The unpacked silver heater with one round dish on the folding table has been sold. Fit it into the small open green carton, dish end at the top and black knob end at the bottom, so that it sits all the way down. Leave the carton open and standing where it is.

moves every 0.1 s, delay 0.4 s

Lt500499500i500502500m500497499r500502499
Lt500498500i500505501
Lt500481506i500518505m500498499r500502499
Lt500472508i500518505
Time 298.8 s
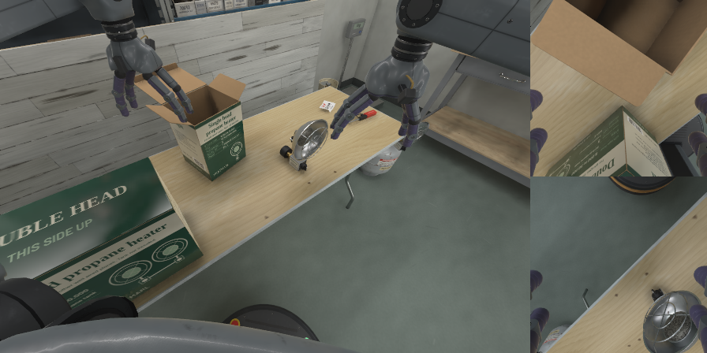C550 R570579351500600500401500517151t522413676i522587676m478587676r478413676e634530265 L425578375500600500599500483151t522588676i522412676m478412676r478588676e373528284

Lt500471506i500518504
Lt500481503i500519503
R500500500 Lt500488500i500519502
Lt500491499i500519501
Lt500493499i500516500
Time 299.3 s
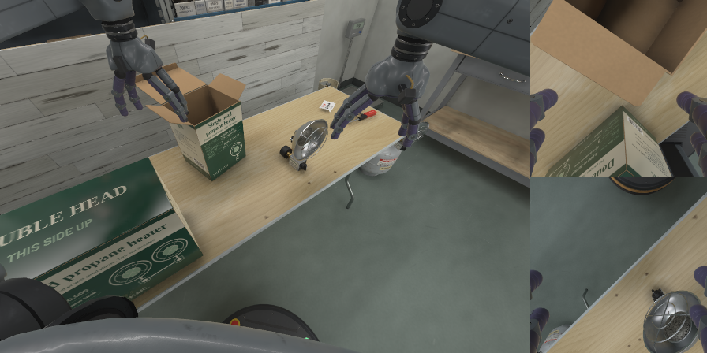C550 R570579351500600500401500517151t522413676i522587676m478587676r478413676e634530265 L425578375500600500599500483117t522565683i522429680m478410675r478590675e373528284

Lt500492498i500512499
Lt500492498i500509498
Lt500492498i500507498
Lt500492497i500506498
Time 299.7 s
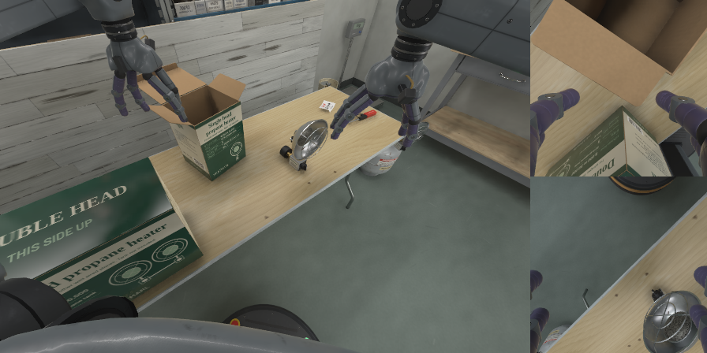C550 R570579351500600500401500517151t522413676i522587676m478587676r478413676e634530265 L425578375500600500599500483077t522547683i522451683m478410675r478590675e373528284

Lt500492497i500506498
L507497502500499500500t500492496i500506497
L517493504500496500500t500494497i500505497
L528490507500494500500i500505497
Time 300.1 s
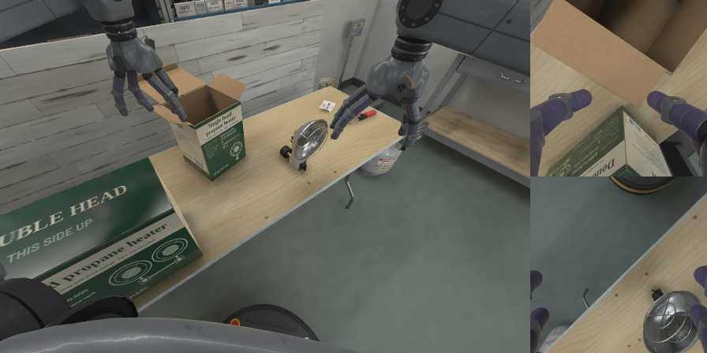C550 R570579351500600500401500517151t522413676i522587676m478587676r478413676e634530265 L425578375500600500599500483055t522537681i522463681m478410675r478590675e373528284

L536489509500492500500
L543491511500491500500
L548493513500490499500e527483523
L550497514500490499500e530483523
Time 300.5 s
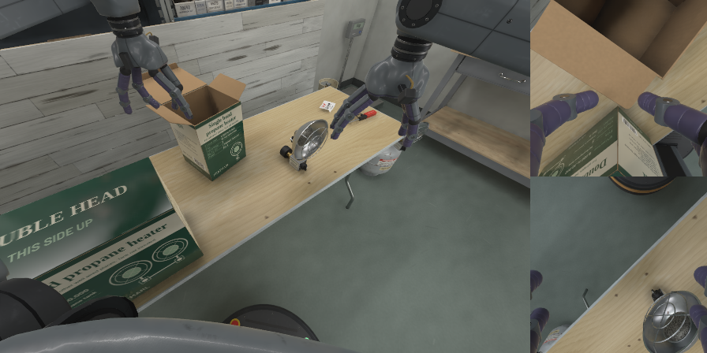C550 R570579351500600500401500517151t522413676i522587676m478587676r478413676e635530265 L430576376500600500599500488038t522528676i522470677m478410675r478590675e375526286

L550500513501490499500
L551503513501490499500
L550505513501489499500
L550508514501489499500
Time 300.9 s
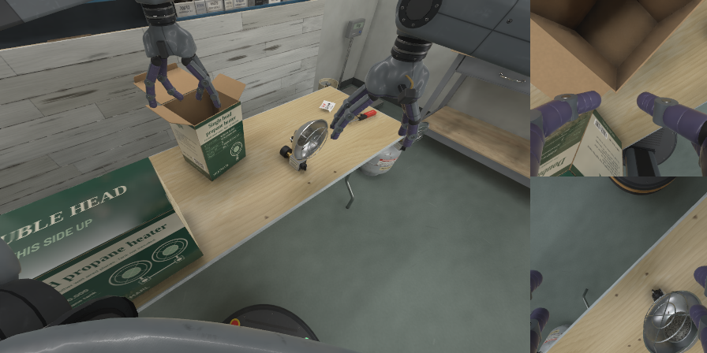C550 R570579351500600500401500517151t522413676i522587676m478587676r478413676e634530265 L449572381501600499600500502035t522527676i522473676m478410675r478590675e385519295

L550509514501490499500e537496520
L550510513501490499500e538497518
L549511513501489499500e539501518
L549512513501489499500e540505517
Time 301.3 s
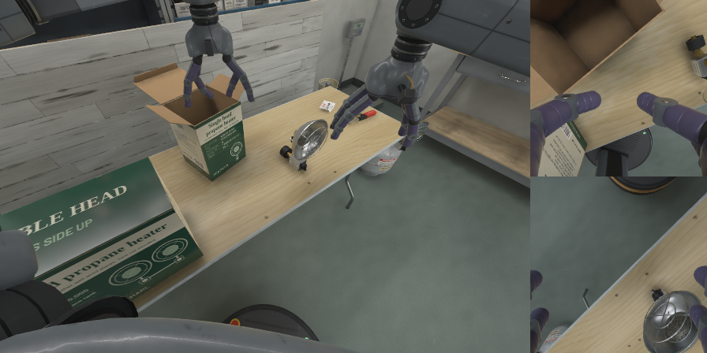C550 R570579351500600500401500517151t522413676i522587676m478587676r478413676e634530265 L472574387501600500598499518035t522527676i522473676m478410675r478590675e400515306

L549513514501490499500e542506515
L548513514501490499500e544508513
L548513514501489499500e546510511
L547512513501490499500
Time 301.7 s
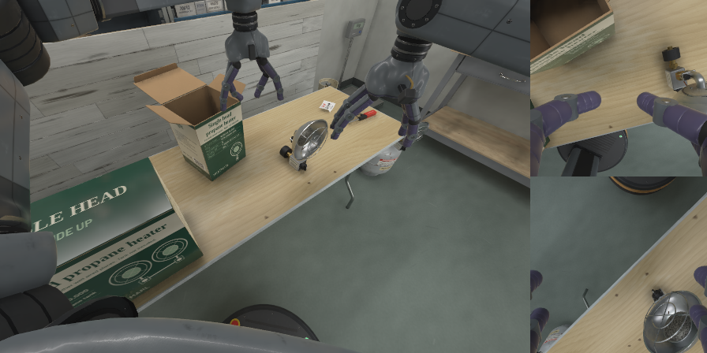C550 R570579351500600500401500517151t522413676i522587676m478587676r478413676e634530265 L494579393501600500594499534035t522527676i522473676m478410675r478590675e418514315

L545511512502491499500
L541509511502491499500
L535507510502492499500
L529505509501494500500
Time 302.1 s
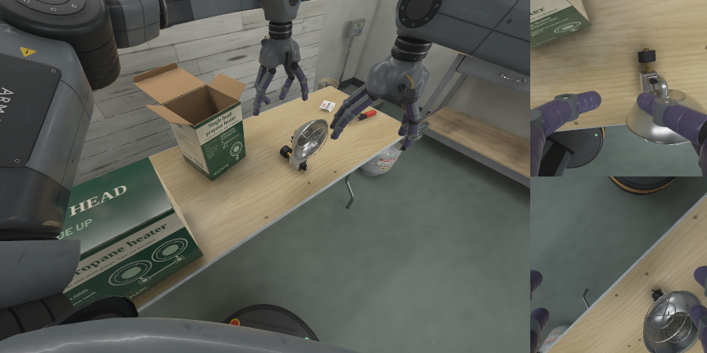C550 R570579351500600500401500517151t522413676i522587676m478587676r478413676e634530265 L516584399502600500587498549035t522527676i522473676m478410675r478590675e438518322

L523503508501495500500
L516502505
L506500502501499500500
hold
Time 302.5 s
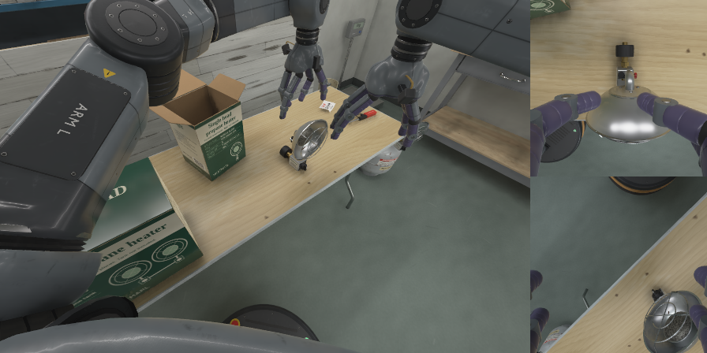C550 R570579351500600500401500517151t522413676i522587676m478587676r478413676e634530265 L533588404502600501580497559035t522527676i522473676m478410675r478590675e459525323

L498499501
hold
hold
L500506499
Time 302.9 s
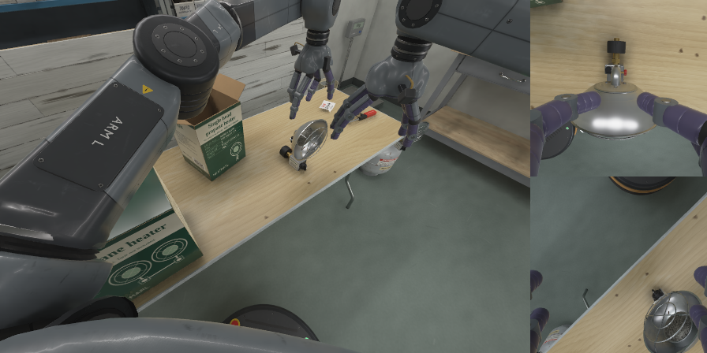C550 R570579351500600500401500517151t522413676i522587676m478587676r478413676e634530265 L539589405502600501578497562035t522527676i522473676m478410675r478590675e470531322

L500514499
L499523499
L499530499500501499500
L499536499
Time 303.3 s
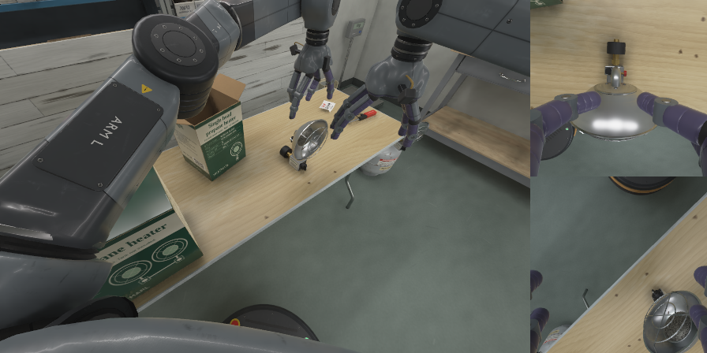C550 R570579351500600500401500517151t522413676i522587676m478587676r478413676e634530265 L538589406502600502578497562035t522527676i522473676m478410675r478590675e470531322

L500539499500501500500
L500537499
L501533500
L500528500
